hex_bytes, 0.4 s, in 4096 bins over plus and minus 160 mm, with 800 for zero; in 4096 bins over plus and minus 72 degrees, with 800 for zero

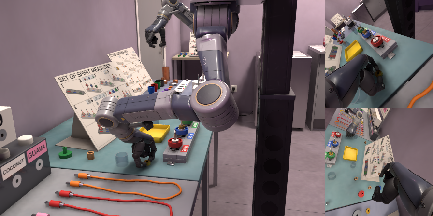R -29 134 1446, 0 100 0, -71 0 -70, 17, tips 17 24 106, 17 70 107, 6 44 74, -10 40 66, -21 39 60. L -66 446 873, 9 99 -5, -49 0 -87, 8, tips 18 -30 106, 18 -62 108, 7 -44 69, -10 -40 61, -21 -40 55. Base. Camera 447, -1 28 96, 100 4 0

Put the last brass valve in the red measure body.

800800800800800800D04800800800800800800800800800800800800800800800818807757800800800FFF8008008008008008008007FF7D78027FA7E17F98037EE800800800
